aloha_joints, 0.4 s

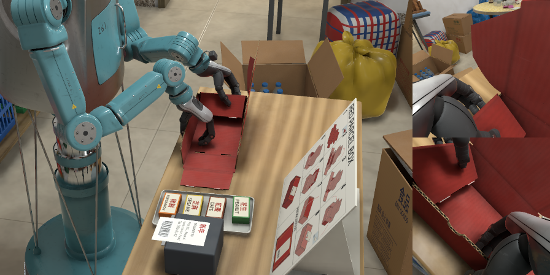R joints 19 13 -45 111 3 -92 41, 382 -62 21, -22 -1 -98, 97 10 -22, 31, tips 15 23 124, 21 69 125, 4 70 125. L joints 14 2 -37 108 -29 -95 112, 462 94 62, 43 -32 -84, -35 -92 17, 39, tips 19 -25 123, 21 -78 125, 4 -81 125. Torso joints 327. Base. Camera 711 -1530 1020, -16 82 -55, 98 19 0
[0.246, 0.027, -0.651, 1.894, -0.510, -1.667, 1.961, 0.40, 0.019, -0.025, 0.123, 0.021, -0.078, 0.125, 0.004, -0.081, 0.125, 0.336, 0.223, -0.779, 1.946, 0.055, -1.609, 0.721, 0.33, 0.015, 0.023, 0.124, 0.021, 0.069, 0.125, 0.004, 0.070, 0.125, 0.327, 0.000, 0.000, 0.000]

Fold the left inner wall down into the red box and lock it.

[0.338, -0.025, -0.707, 1.749, -0.500, -1.881, 2.095, 0.42, 0.015, -0.023, 0.124, 0.021, -0.076, 0.126, 0.004, -0.078, 0.125, 0.335, 0.219, -0.782, 1.916, 0.061, -1.604, 0.718, 0.44, 0.015, 0.023, 0.124, 0.022, 0.087, 0.127, 0.004, 0.073, 0.126, 0.326, 0.000, 0.000, 0.000]
